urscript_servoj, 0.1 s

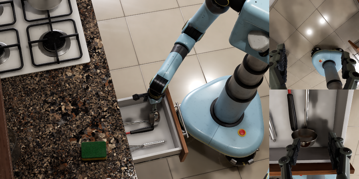R joints -1 14 93 10 -86 -136, 363 -341 123, 4 -7 -100, -69 -73 2, 60. L joints 53 0 65 0 -115 0, 614 241 401, 0 0 -100, 0 -100 0, 104. Torso joints 402. Camera 1255 -41 2103, -42 -18 -89, -51 86 6
servoj([-0.0243, 0.2372, 1.6191, 0.1663, -1.4976, -2.3713]) # right
rq_move(109) # right
servoj([0.9166, 0.0002, 1.1391, 0.0015, -2.0030, 0.0007]) # left
rq_move(0) # left
set_torso([0.402])

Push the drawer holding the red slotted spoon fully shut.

servoj([-0.1879, 0.1870, 1.8375, 0.0724, -1.5211, -2.3274]) # right
rq_move(189) # right
servoj([0.9146, -0.0002, 1.1440, 0.0005, -2.0040, 0.0006]) # left
